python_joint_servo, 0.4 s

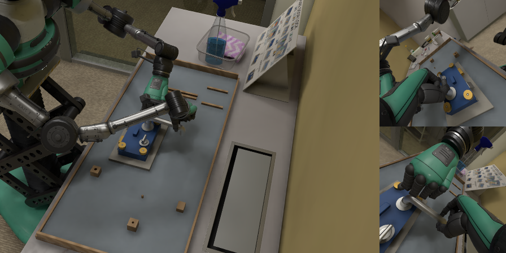R joints 59 9 -45 67 70 -80 -54, 546 33 854, 0 0 -100, -1 100 0, 5, tips 15 32 124, 16 60 125, 7 44 69, -10 40 61, -21 40 55. L joints 39 35 -38 104 81 -75 -47, 438 49 856, 0 -14 -99, -2 99 -14, 0, tips 35 -65 102, 21 -42 63, 5 -40 64, -10 -37 59, -22 -38 55. Torso joints 246. Base. Camera 766 -883 1838, -13 68 -72, 96 27 8
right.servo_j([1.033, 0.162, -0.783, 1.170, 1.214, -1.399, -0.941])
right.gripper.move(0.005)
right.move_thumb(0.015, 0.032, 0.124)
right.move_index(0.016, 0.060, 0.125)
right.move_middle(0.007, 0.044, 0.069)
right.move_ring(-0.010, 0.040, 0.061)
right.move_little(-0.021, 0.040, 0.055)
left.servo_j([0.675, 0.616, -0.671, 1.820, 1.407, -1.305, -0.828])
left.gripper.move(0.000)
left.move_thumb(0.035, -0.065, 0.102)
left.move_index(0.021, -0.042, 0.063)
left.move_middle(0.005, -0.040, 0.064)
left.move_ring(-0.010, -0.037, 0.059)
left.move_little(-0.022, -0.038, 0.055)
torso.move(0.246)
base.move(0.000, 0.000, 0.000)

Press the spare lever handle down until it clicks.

right.servo_j([1.034, 0.166, -0.782, 1.196, 1.214, -1.410, -0.921])
right.gripper.move(0.000)
right.move_thumb(0.017, 0.048, 0.119)
right.move_index(0.018, 0.044, 0.120)
right.move_middle(0.007, 0.044, 0.065)
right.move_ring(-0.010, 0.041, 0.057)
right.move_little(-0.021, 0.041, 0.052)
left.servo_j([0.674, 0.617, -0.671, 1.821, 1.407, -1.305, -0.828])
